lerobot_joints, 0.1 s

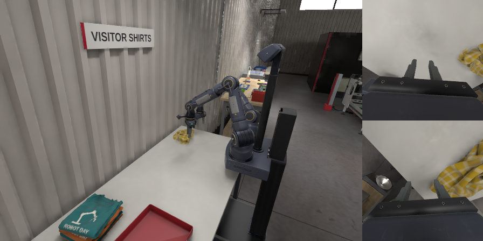R joints 16 47 14 83 -47 60 -125, 531 -308 130, -5 -15 -99, 55 82 -15, 60. L joints -53 42 -55 102 17 54 35, 452 138 231, 0 0 -100, 64 -77 0, 32. Torso joints 589. Base. Camera -64 1339 889, 40 -83 -39, -89 -45 4
{"right_j1.pos": 16.5, "right_j2.pos": 46.9, "right_j3.pos": 14.1, "right_j4.pos": 83.4, "right_j5.pos": -46.6, "right_j6.pos": 60.1, "right_j7.pos": -125.3, "right_grip.pos": 54, "left_j1.pos": -52.6, "left_j2.pos": 41.8, "left_j3.pos": -54.9, "left_j4.pos": 101.9, "left_j5.pos": 16.5, "left_j6.pos": 53.9, "left_j7.pos": 35.0, "left_grip.pos": 29, "t1.pos": 589.0, "forward.pos": 0.0, "left.pos": 0.0, "turn_left.pos": 0.0}

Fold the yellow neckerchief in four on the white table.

{"right_j1.pos": 16.3, "right_j2.pos": 47.4, "right_j3.pos": 14.4, "right_j4.pos": 82.7, "right_j5.pos": -46.5, "right_j6.pos": 60.4, "right_j7.pos": -126.0, "right_grip.pos": 54, "left_j1.pos": -51.9, "left_j2.pos": 42.0, "left_j3.pos": -54.2, "left_j4.pos": 101.4, "left_j5.pos": 16.3, "left_j6.pos": 53.9, "left_j7.pos": 33.8, "left_grip.pos": 29, "t1.pos": 589.0, "forward.pos": 0.0, "left.pos": -0.2, "turn_left.pos": 0.0}
